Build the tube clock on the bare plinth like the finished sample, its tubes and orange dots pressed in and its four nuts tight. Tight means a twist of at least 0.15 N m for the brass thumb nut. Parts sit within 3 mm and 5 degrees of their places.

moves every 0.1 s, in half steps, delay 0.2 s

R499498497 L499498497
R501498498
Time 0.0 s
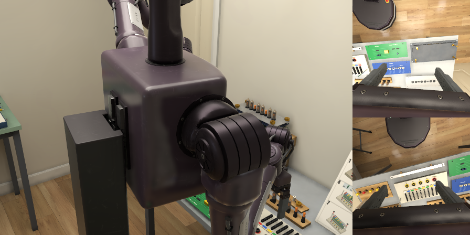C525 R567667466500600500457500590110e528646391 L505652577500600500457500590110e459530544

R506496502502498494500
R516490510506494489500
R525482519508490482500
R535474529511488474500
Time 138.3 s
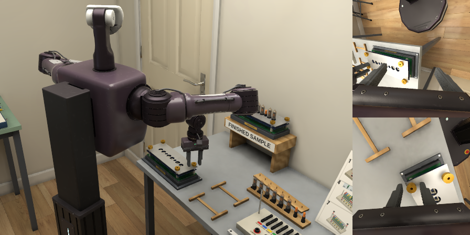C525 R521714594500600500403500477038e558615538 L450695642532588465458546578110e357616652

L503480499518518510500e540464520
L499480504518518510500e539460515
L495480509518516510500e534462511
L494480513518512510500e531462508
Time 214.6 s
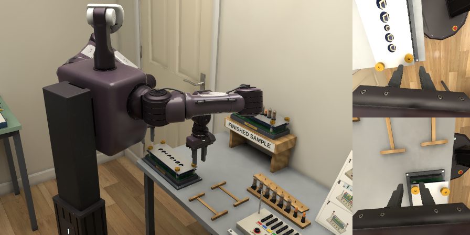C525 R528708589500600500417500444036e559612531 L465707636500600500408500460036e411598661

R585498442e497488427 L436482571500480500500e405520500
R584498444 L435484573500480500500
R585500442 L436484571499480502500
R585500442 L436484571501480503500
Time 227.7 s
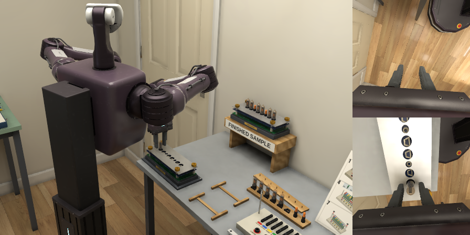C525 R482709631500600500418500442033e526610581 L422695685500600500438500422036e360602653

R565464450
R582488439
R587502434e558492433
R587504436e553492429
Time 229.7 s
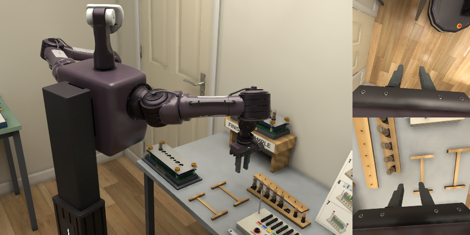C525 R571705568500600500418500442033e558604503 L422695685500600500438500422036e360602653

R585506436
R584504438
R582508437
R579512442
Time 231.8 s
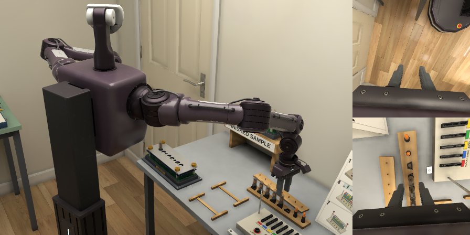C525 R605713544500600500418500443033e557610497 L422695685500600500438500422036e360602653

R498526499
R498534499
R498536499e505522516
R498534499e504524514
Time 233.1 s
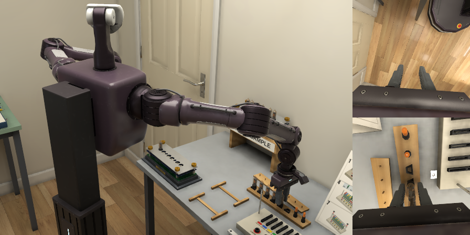C525 R605724544499600500418499443021e558616500 L422695685500600500438500422036e360602653

hold
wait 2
R498486499
R498468499
R498450499
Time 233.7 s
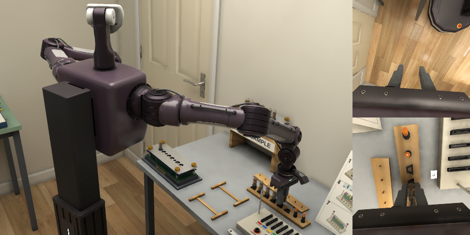C525 R605724544499600500418499443016e558616500 L422695685500600500438500422036e360602653

R496436501
R485420508
R468412521
R443434538
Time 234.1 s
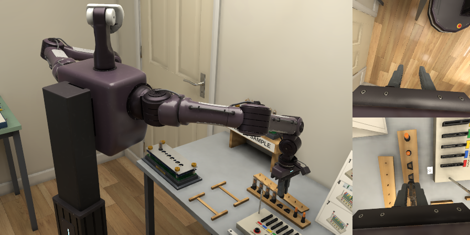C525 R604712544500600500418500443016e557613496 L422695685500600500438500422036e360602653

R423462554
R411482563500500500500
R411490565e507488523
R409494562
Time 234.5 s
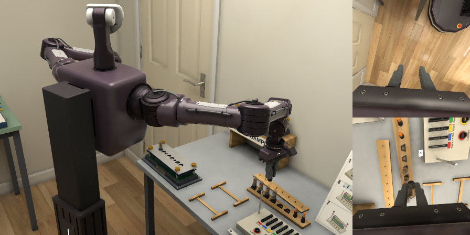C525 R591700554500600500418500443016e556610492 L422695684500600500438500422036e360602653

R409492562
R409494562
R411494563
R411494563e511482567
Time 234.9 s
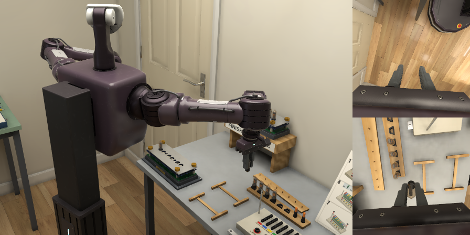C525 R571699568500600500418500443016e557608498 L422695685500600500438500422036e360602653

R409494562e508474577
R409492562e505480580
R410492560e501490585
R411494563e495480589
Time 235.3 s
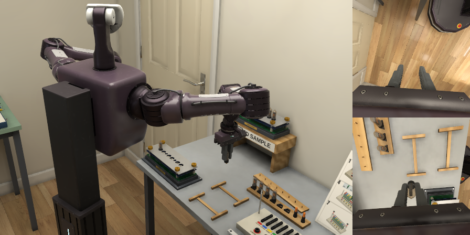C525 R551698582500600500418500443016e560605511 L422695685500600500438500422036e360602653

R411494563e486478597
R412492561e481488595
R412492561e475492593
R411494563e462480599
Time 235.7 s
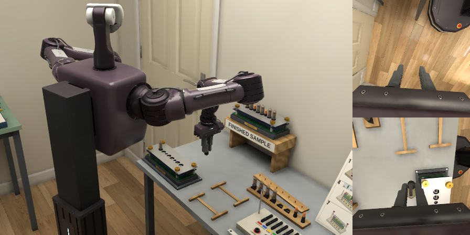C525 R531696596500600500418500443016e558601531 L422695685500600500438500422036e360602653

R414494562e455482597
R414492560e454496588
R412494561e448504586
R412494561502498501500
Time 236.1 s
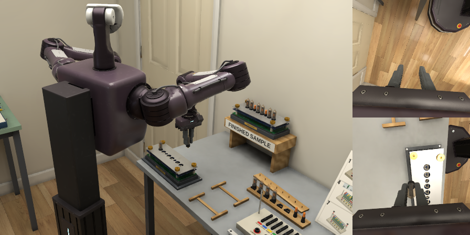C525 R511695611500600500418500443016e550597552 L422695685500600500438500422036e360602653

R415500558e434502577
R432528545e443514563
R456556530e456534549
R478566514e472544533
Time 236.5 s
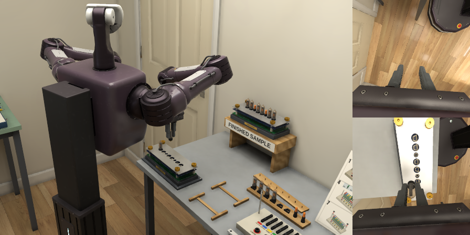C525 R492695624500600500418500442016e537597570 L422695685500600500438500422036e360602653

R496562501e489538515
R503538497
hold
hold
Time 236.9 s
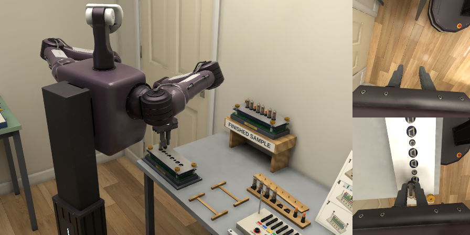C525 R488709627500600500418500442016e531605577 L422696685500600500438500422036e360602653

hold
hold
hold
R502498494
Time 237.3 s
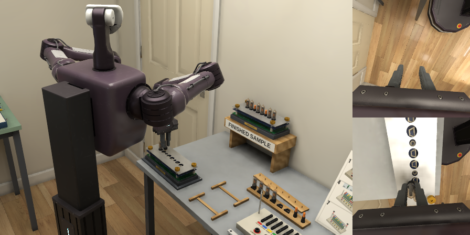C525 R488709627500600500418500442016e531606577 L422695685500600500438500422036e360603653

R504498495
hold
hold
hold
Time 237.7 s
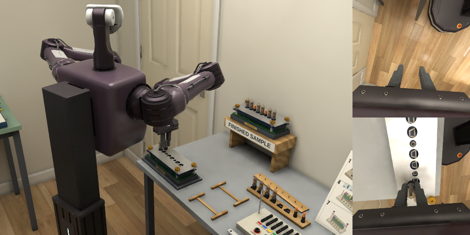C525 R488709627500600500418500442016e531606577 L422695685500600500438500422036e360603653

R494500492
R491500489
R489502488
R491504490
R494506494
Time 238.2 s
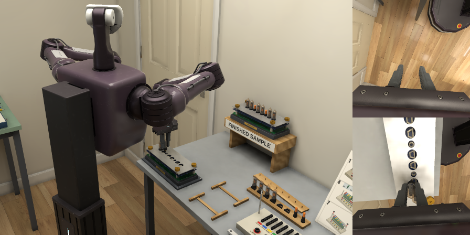C525 R488710626500600500418500442016e531606577 L422695685500600500438500422036e360603653

R499506496
R501506498
R501506498
R499506496
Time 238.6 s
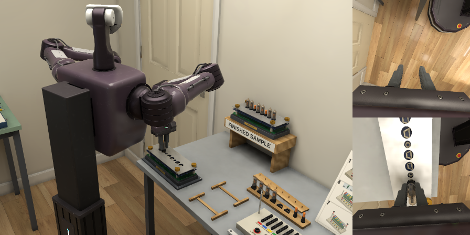C525 R486711625500600500418500442016e531607577 L422695685500600500438500422036e360603653

R499506496
R501506498
R501506498
hold
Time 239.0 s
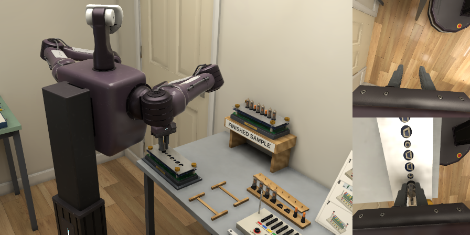C525 R486713625500600500418500442016e531608577 L422695685500600500438500422036e360603653

hold
hold
R501504496
R501510496
R501516496
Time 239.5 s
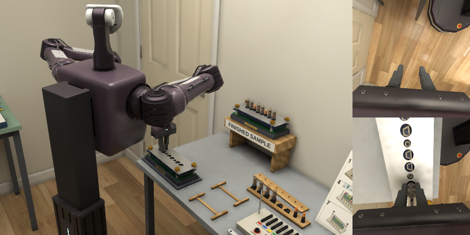C525 R486714625500600500418500442016e531609577 L422695685500600500438500422036e360603653

R501520496
R501520496
R501518496
R501508496
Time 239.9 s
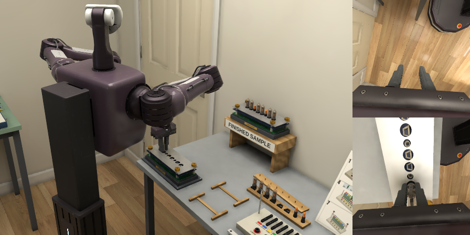C525 R486714625500600500418500442016e531609577 L422695684500600500438500422036e360602653

R501498496
R501496496
hold
hold
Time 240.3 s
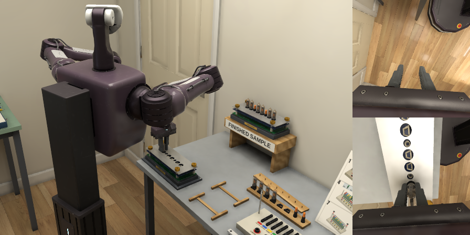C525 R486714625500600500418500442016e531609577 L422696685500600500438500422036e360603653

hold
hold
R501496496500500500517
R501498496
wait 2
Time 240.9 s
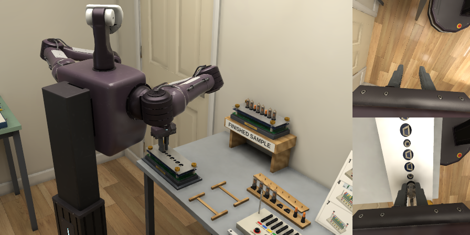C525 R486714625500600500418500442016e531609577 L422695685500600500438500422036e360603653

hold
hold
hold
hold
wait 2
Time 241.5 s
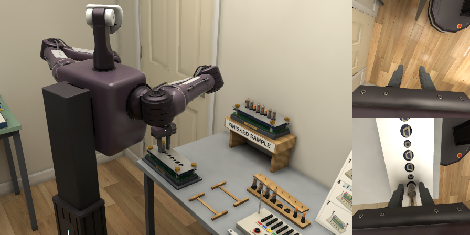C525 R486714625500600500418500442033e531609577 L422695685500600500438500422036e360603653

hold
hold
R499500497
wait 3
R501472498
R504444495e504464493
R519434481
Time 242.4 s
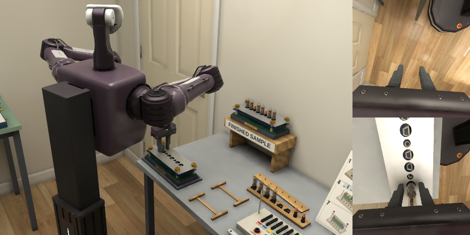C525 R486714625500600500418500442033e531609577 L422695685500600500438500422036e360603653

R539440465
R561462449
R578486438
R582502433e553492429
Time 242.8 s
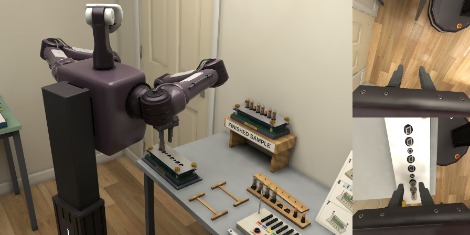C525 R490701622500600500418500442033e536601572 L422695685500600500438500422036e360602653

R581504434e545490429
R579504434e543494422
R580504432e538498418
R582504433e532500416
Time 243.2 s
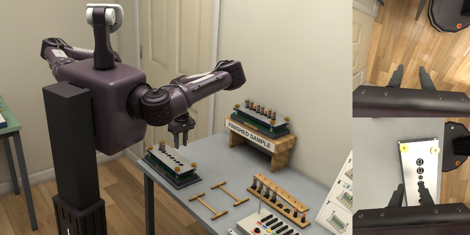C525 R508700608500600500418500442033e549598555 L422695685500600500438500422036e360602653

R582504433e523498419
R581504434
R581504434
R581504434
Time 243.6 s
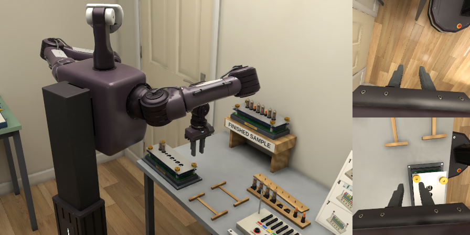C525 R526701594500600500418500442033e556597535 L422695685500600500438500422036e360602653

R581504434e506520413
R582504433e500526418
R582504433e495522429
R581504434e491514434
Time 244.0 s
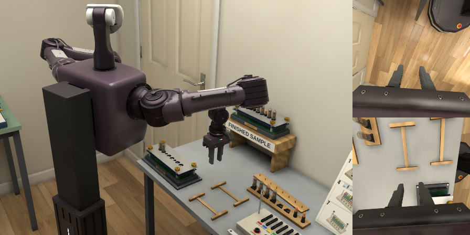C525 R544702580500600501418500442033e559600515 L422695685500600500438500422036e360602653

R581504434e488518441
R581504434e487524449
R581504434
R579504434
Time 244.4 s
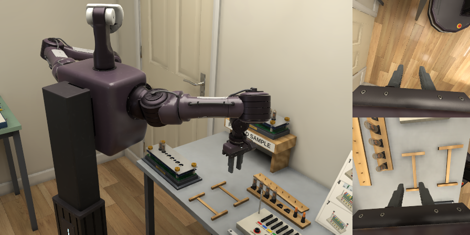C525 R563704566499600500418500442033e557605498 L422695685500600500438500422036e360602653

R579504434
R581502436
R581504436
R579504436
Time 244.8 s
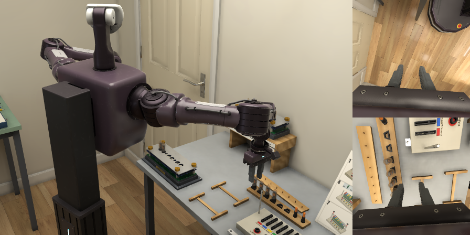C525 R581705551499600500418500442033e554609488 L422695685500600500438500422036e360602653

R579504436
R581502436
R579504436
R579506436
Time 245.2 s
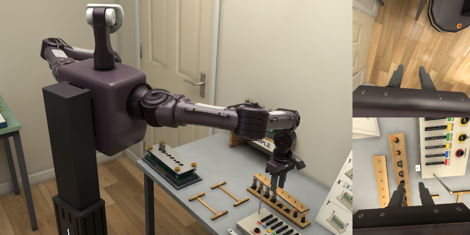C525 R599706537499600501418500442033e553610486 L422695685500600500438500422036e360602653

R573512440
R549524460499502497500
R524532479e509522528
R507522492
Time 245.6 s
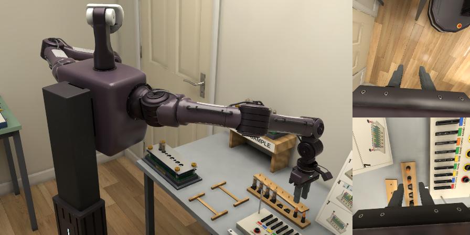C525 R617708524499600501418500442033e556611492 L422695684500600500438500422036e360602653

R499506497
hold
hold
hold
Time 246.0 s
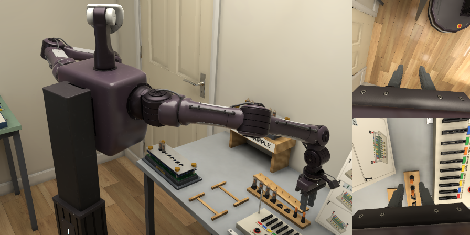C525 R621713521500600500418500443033e557613495 L422695684500600500438500422036e360602653

hold
hold
R496498501
hold
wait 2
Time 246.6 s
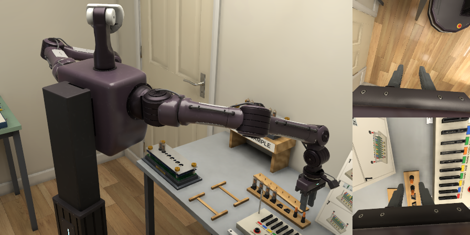C525 R621713521500600500418500443033e557613495 L422695685500600500438500422036e360602653

R496512501
R496528501
R496538499
R496540499
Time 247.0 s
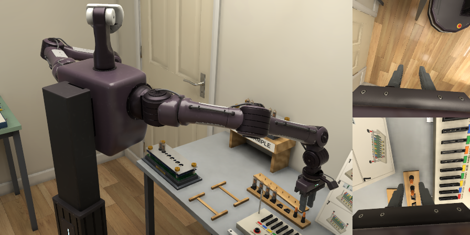C525 R620715521500600500418500443033e557614495 L422695684500600500438500422036e360602653

R496536501
R498528499
R498516499
hold
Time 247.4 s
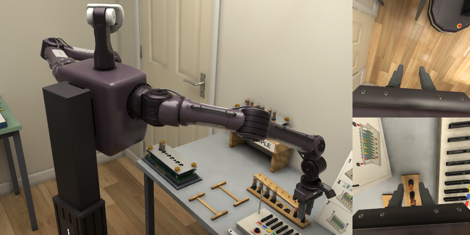C525 R620724521500600500418500443033e558617498 L422695685500600500438500422036e360602653

hold
R498498499500500500466
hold
hold
hold
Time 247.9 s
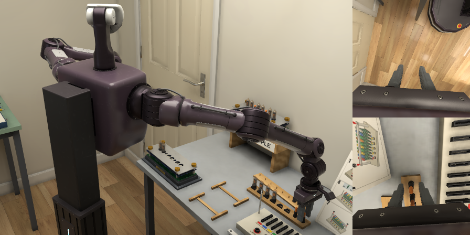C525 R620725521500600500418500443033e558619500 L422695684500600500438500422036e360602653

hold
hold
hold
hold
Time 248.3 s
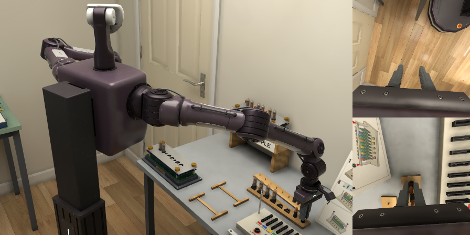C525 R620725521500600500418500443010e558619500 L422695685500600500438500422036e360602653

R496484499
R496468499
R494454500
R489444507
R468438525
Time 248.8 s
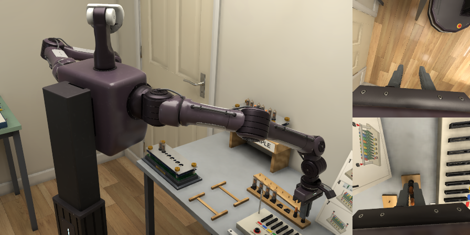C525 R620722521500600500418500443010e558617498 L422695685500600500438500422036e360602653

R444442542
R427460554
R418478561
R418486563
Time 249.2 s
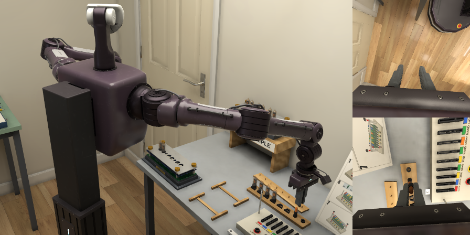C525 R614710527500600500418500443010e555613490 L422695684499600500438500422036e360602653

R418490563
R417490565e502492507
R418490563e506490515
R418488563e509492522
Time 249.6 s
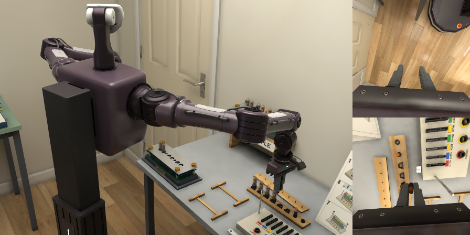C525 R596706541500600500418500443010e553612486 L422695685500600500438500422036e360602653

R418490563
R418490563
R418490563
R418490563500498500500
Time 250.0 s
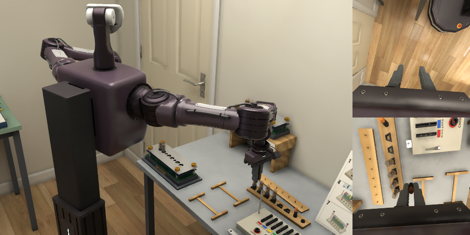C525 R578704555500600500418500443010e555611489 L422695685500600500438500422036e360602653

R418488563e517490563
R418490563e517488569
R418490563e514490570
R418490563e511492575
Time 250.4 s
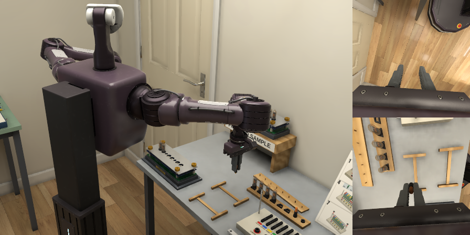C525 R559702569501600499418500442010e558609500 L422695685500600500438500422036e360602653

R419488564e504486588
R419488564e500474593
R418490561e493468597
R418490561e483472600
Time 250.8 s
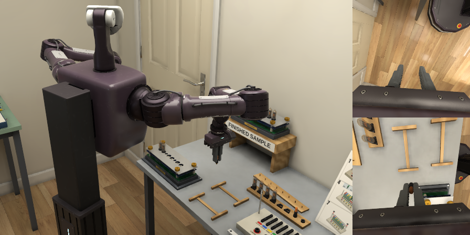C525 R541700583501600500418500442010e560607517 L422695685500600500438500422036e360603653

R420490562e479484594
R420488562e474496590
R418490561e462486595
R418490561e452474593
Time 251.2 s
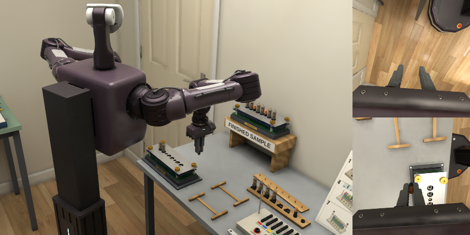C525 R523698598501600499418500442010e556601538 L422695685500600500438500422036e360602653

R420488562e450486585
R420490562e448500580
R423500559e445508574
R443528544
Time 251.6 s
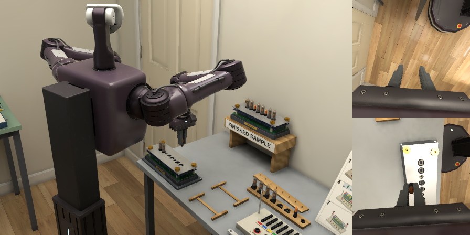C525 R505696612501600499418500442010e546598558 L422695685500600500438500422036e360602653

R464558526
R484566509
R497558501
R501534496
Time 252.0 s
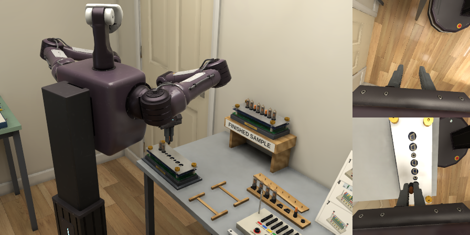C525 R492702622500600499418500442010e536603572 L422695685500600500438500422036e360602653

hold
hold
hold
hold
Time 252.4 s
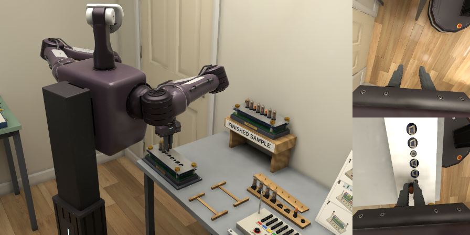C525 R491710623500600500418500442010e535608573 L422695685500600500438500422036e360602653

hold
R503500497
R504500495
hold
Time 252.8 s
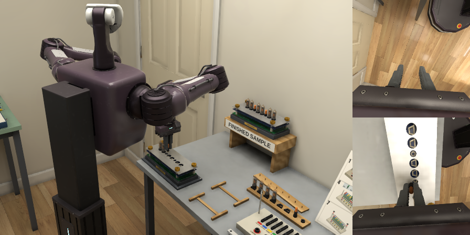C525 R491710623500600500418500442010e535608573 L422695685500600500438500422036e360602653

hold
hold
R496498494
R491500490
R489502488
